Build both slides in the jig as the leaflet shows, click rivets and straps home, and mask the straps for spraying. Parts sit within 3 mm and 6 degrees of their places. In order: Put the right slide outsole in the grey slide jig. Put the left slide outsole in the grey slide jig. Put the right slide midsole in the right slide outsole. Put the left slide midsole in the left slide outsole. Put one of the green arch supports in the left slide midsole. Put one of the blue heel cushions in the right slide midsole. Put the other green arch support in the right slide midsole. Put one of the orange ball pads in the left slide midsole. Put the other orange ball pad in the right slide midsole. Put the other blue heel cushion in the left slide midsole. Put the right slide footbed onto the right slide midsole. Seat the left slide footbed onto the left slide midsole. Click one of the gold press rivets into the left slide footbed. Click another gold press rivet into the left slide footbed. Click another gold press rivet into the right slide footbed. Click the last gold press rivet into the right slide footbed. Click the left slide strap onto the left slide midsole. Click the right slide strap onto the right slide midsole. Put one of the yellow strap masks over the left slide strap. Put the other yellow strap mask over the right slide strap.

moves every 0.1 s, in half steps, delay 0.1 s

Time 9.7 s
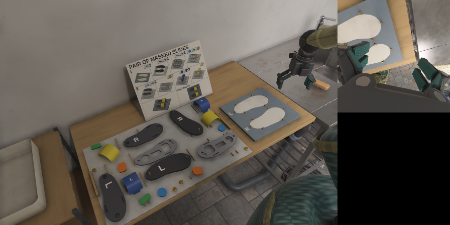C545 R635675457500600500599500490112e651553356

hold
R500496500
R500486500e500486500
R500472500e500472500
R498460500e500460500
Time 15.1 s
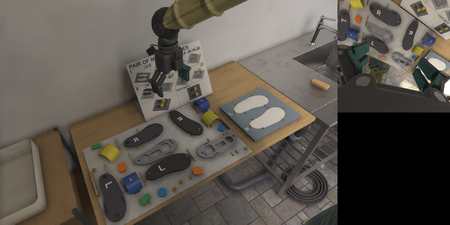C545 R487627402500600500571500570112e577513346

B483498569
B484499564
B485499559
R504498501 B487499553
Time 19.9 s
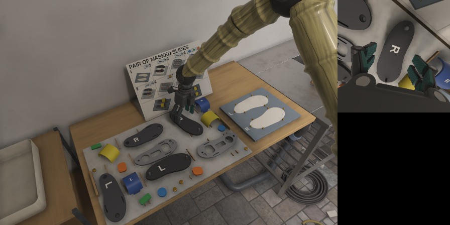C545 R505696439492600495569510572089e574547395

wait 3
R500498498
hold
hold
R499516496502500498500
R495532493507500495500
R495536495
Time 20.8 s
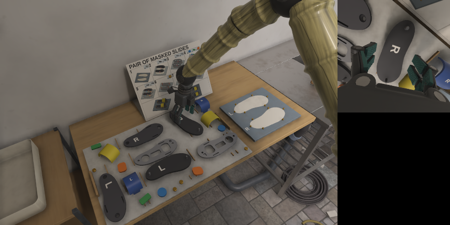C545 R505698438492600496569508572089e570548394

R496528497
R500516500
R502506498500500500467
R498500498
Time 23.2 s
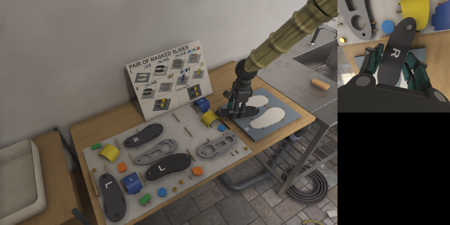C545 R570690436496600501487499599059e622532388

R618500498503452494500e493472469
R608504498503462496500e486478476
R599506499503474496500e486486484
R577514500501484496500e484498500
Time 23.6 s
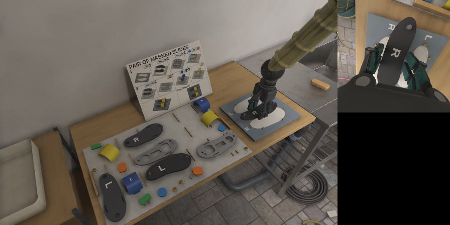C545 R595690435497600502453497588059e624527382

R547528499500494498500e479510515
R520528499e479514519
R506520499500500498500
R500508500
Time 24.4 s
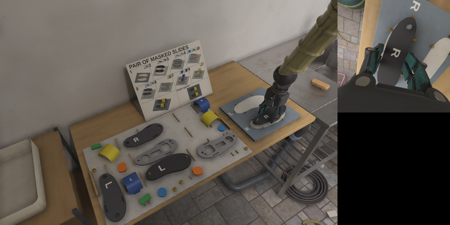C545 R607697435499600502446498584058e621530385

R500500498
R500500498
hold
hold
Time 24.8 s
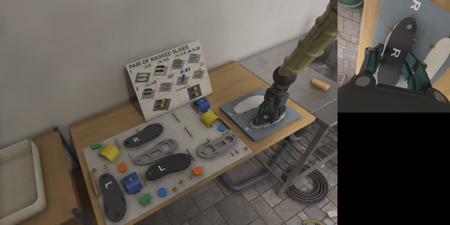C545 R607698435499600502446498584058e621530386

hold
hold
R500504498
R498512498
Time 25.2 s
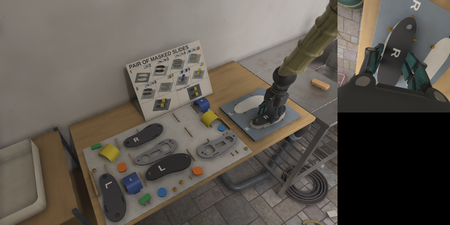C545 R607698435499600502446498584059e621530386

R498512500502502498500
R500508500
R500506498500500500500
R501506496
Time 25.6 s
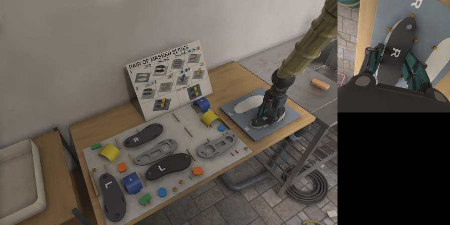C545 R607700436499600503447497585059e619532387

R500506498
R500506500
R500504500
hold
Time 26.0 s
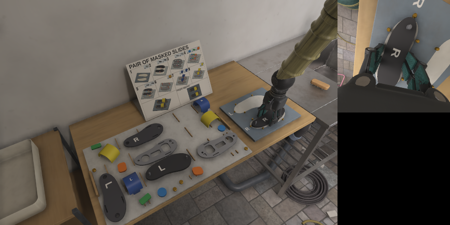C545 R607702435499600502447498585058e619533389

R500500498
hold
hold
R500500500500500500524
hold
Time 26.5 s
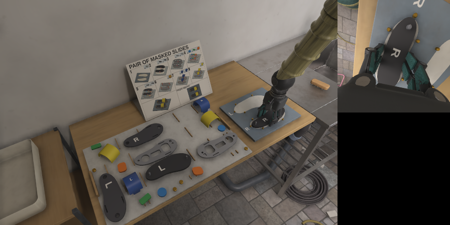C545 R607702435499600503447497585059e619533389

hold
R498498498
R496486497
R497466495
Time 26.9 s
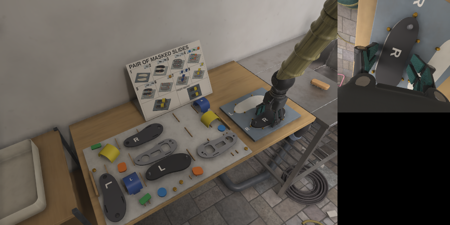C545 R607702435499600502447497585083e619533389

R482454487
R455452475
R423462462500500500505
R396480450498502500500
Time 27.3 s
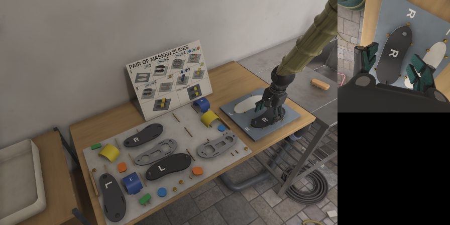C545 R600693432499600503447497585083e614525381

R383492442498502502500
R382494439497502504500
R382494439495502503500
R380494439495502503500e421492474
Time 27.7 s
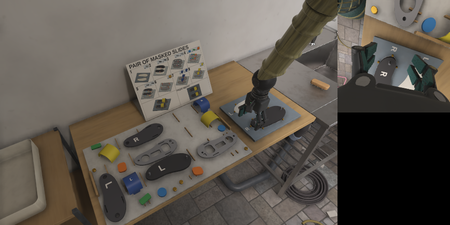C545 R579691422499600502448498585088e600523376

R380494439497502504500
R382494439497504504500
R382494439495504505500
R381494441
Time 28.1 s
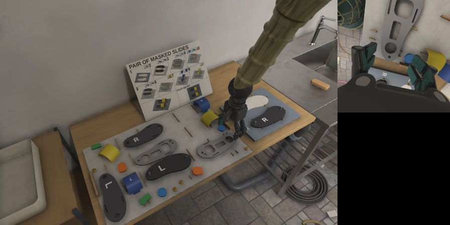C545 R550690407498600499450499587088e578522368

R381494443495502505500
R379494441
R378492439495504505500e433506461
R379492441e435508460
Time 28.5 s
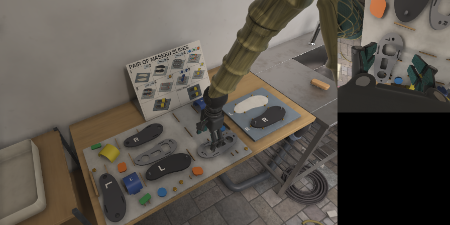C545 R528689396496600497451500587088e567522362

R379494441497502504500e439510462
R381494441497502504500e441512463
R385494444497502506500e443514463
R397498448497502504500
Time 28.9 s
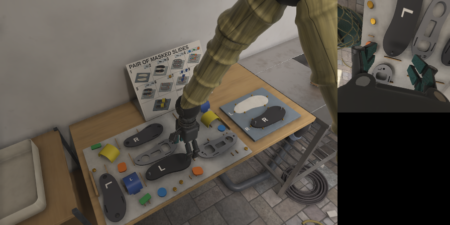C545 R502688383494600496453501588088e551524352

R417510459
R445524475
R471528490
R488522496
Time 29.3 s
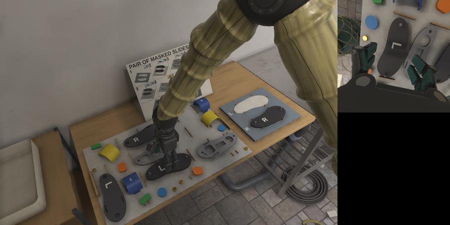C545 R485691374494600495454502589088e540528345

R496514497
R498510498
R498508500
hold
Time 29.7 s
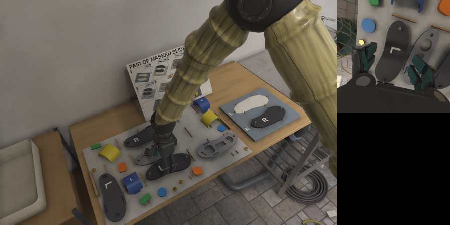C545 R483695373493600495454502589088e537531347

hold
R500500500
hold
hold
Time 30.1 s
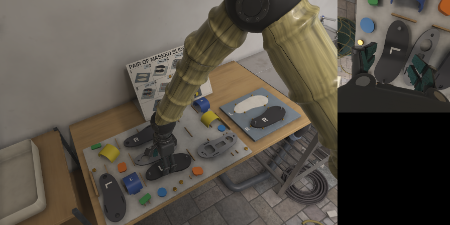C545 R483695373493600495454501589088e537532347

hold
hold
R500514500
R500530500500500498500
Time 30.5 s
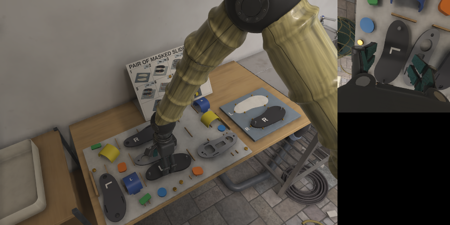C545 R483696373493600495454501589088e536532348

R498534500
R496526499
R500514498
R502506498502500500467
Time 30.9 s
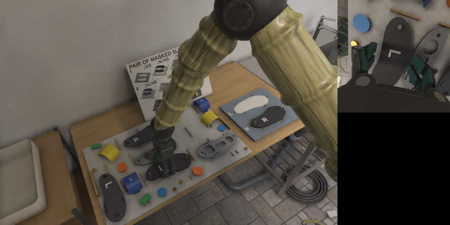C545 R482702373494600495454502589088e533536349

hold
hold
hold
hold
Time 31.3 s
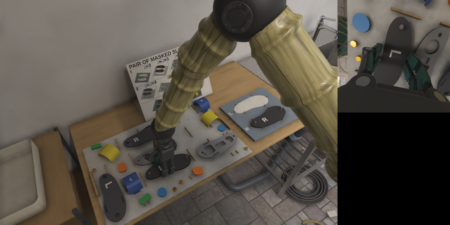C545 R483702373494600496454501589061e532536349

R498498500
R500492500
R502474502
R509454505
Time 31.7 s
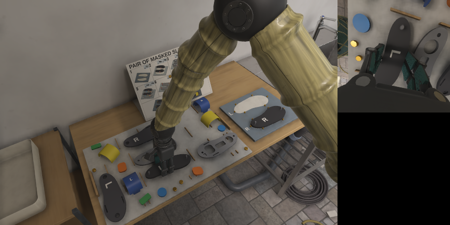C545 R483701373494600495454501589057e533536349

R529448523
R552456542
R577474564e558476533
R595490579500500498500e560486546
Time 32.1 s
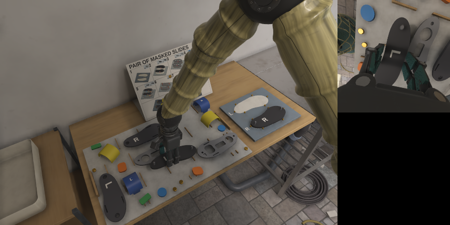C545 R491692380493600496454501589057e542529350

R602496584501500496500
R604496587
R604496587503500496500
R604498587
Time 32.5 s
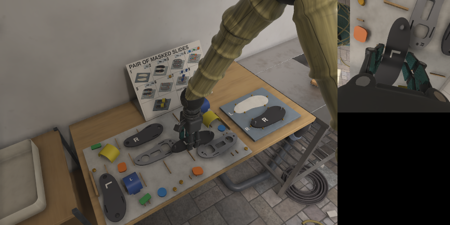C545 R513690398494600495454502589057e557527361

R604498587505502497500
R604496587e555502535
R602496586503500496500e553504534
R602496586503500494500e559506537
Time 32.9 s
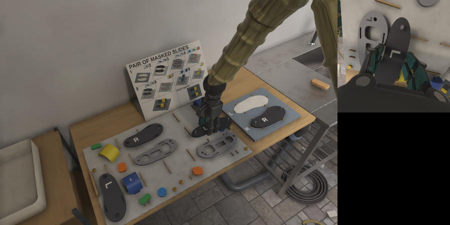C545 R535690417495600497455501589057e572526372

R604498587e561508536
R604498587505500497500e562510534
R602496586505500497500e562512534
R602496586e560514533
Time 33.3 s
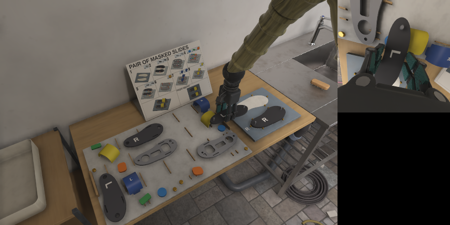C545 R557690436497600498455500589057e587528380

R604496587503500496500e560518531
R602496586503500496500
R593498579
R579504567
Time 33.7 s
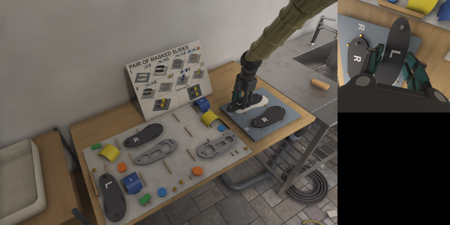C545 R580689454499600499455500589057e602532388

R556518547
R532528529
R512524512
R501514504502500498500
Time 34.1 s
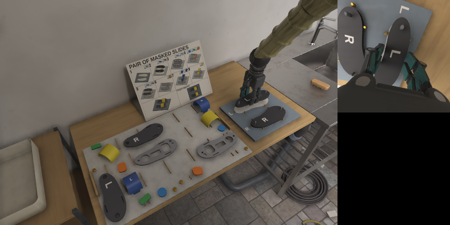C545 R590694463499600499455500589057e610538394

R498506498
R499504496502500498500
R500502498
R500502498
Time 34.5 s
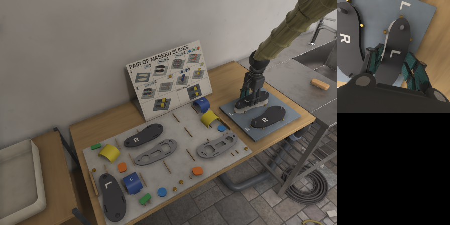C545 R590696463500600500455500589057e609540395

hold
R500502500
hold
hold
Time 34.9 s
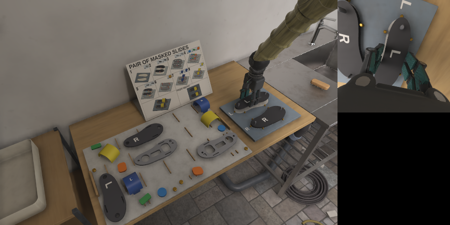C545 R590697463500600500455500589057e609540396

hold
hold
hold
R498506498
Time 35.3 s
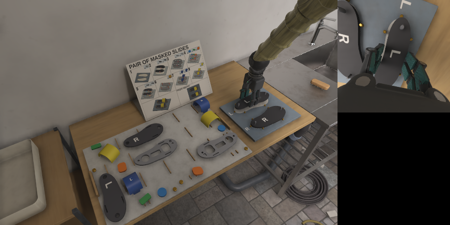C545 R590697463500600500455500589057e609540396

R500514498502500500500
R500514500
R500508498
R500504498
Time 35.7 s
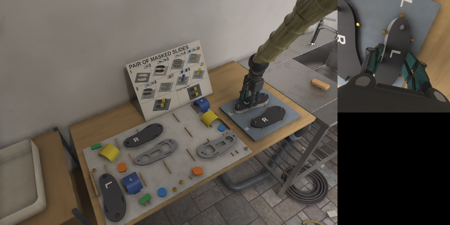C545 R590700463500600501455499589057e609542397

R500504498
R498506498
R498508498
hold
